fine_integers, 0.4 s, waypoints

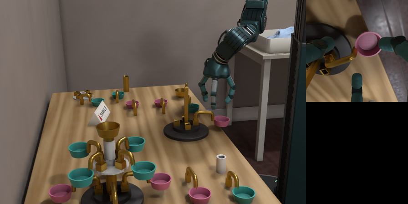R 260 365 110, 1 0 -100, -79 61 0, 72, tips 0 -45 152, 38 22 152, -38 22 152. Base. Camera 266 1739 598, 15 -93 -34, -99 -15 -2
25953,36494,11009,-13851,28101,-1,7182,0,-4475,15198,3784,2185,15193,-3826,2209,15217,0,0,0

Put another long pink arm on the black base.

36391,26714,13221,-11944,29083,-86,7261,0,-4542,15195,3787,2225,15193,-3833,2251,15219,-1,0,0
